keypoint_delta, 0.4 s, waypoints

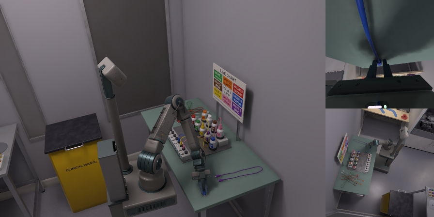R 141 1279 1083, 9 70 -71, 99 0 13, 17. Base. Camera 1295, -4 53 85, 100 9 0

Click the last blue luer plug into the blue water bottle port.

R500502500517500502483500498 B500500500
